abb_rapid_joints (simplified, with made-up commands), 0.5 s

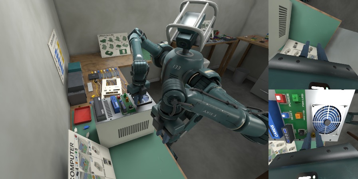R joints 126 -11 -109 74 -48 79 150, 389 131 273, 0 0 -100, -97 -25 0, 16. L joints 127 70 -103 99 106 -110 38, 400 390 326, 0 0 -100, -14 99 0, 27. Torso joints 339. Base. Camera 607 616 759, -30 -74 -60, -93 36 2
T_ROB_R: MoveAbsJ [126.2,-11.2,-109.0,73.8,-47.6,78.9,149.9], v10, fine, tool0;
T_ROB_R: g_MoveTo 15.7;
T_ROB_L: MoveAbsJ [127.4,70.4,-102.7,99.2,106.4,-110.4,38.4], v10, fine, tool0;
T_ROB_L: g_MoveTo 26.5;
Set_torso [338.8];
Set_base [0.0,0.0,0.0];

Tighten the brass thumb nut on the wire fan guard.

T_ROB_R: MoveAbsJ [119.0,-9.4,-100.4,73.7,-58.3,85.0,92.9], v80, fine, tool0;
T_ROB_R: g_MoveTo 23.2;
Set_base [0.0,-0.2,0.0];
